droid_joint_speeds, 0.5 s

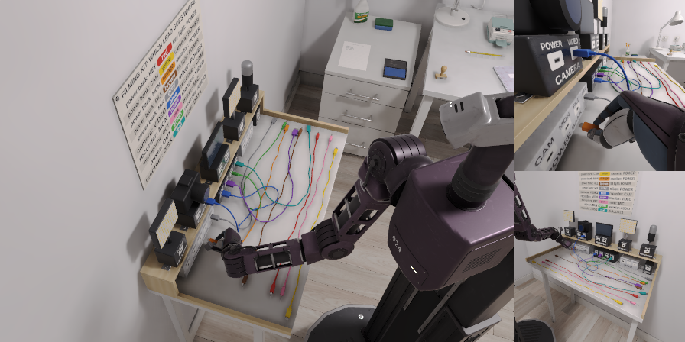R joints 12 2 15 68 -54 -77 147, 423 -396 835, 45 -45 -77, -72 -69 -1, 2, tips 14 29 104, 13 49 106, 5 38 53, -8 36 47, -17 32 45. Torso joints 824. Base. Camera 555 292 2048, -22 -58 -78, -93 36 0

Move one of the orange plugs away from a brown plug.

[0.04, 0.00, 0.03, -0.09, -0.04, 0.05, 0.02, 1.00, 0.000, 0.000, 0.000, 0.000, 0.000, 0.000, 0.000, 0.000, 0.000, 0.000, 0.000, 0.000, 0.000, 0.000, 0.000, -0.001, 0.000, 0.000, 0.000]
